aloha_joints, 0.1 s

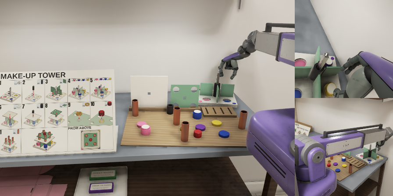R joints 13 84 237 33 -64 -55, 819 -64 119, -6 8 -99, 83 56 0, 46, tips 15 17 122, 24 78 123, 6 78 123, -8 31 78, -18 32 70. Torso joints 695. Base. Camera -376 524 538, 91 -13 -39, -14 -99 -1
[0.221, 1.463, 0.237, 0.583, -1.118, -0.952, 0.49, 0.015, 0.017, 0.122, 0.024, 0.078, 0.123, 0.006, 0.078, 0.123, -0.008, 0.031, 0.078, -0.018, 0.032, 0.070, 0.695, 0.000, 0.000, 0.000]

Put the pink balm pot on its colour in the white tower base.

[0.195, 1.538, 0.213, 0.553, -1.158, -0.901, 0.55, 0.015, 0.014, 0.122, 0.024, 0.081, 0.123, 0.006, 0.081, 0.123, -0.008, 0.031, 0.078, -0.018, 0.032, 0.070, 0.695, 0.000, 0.000, 0.000]
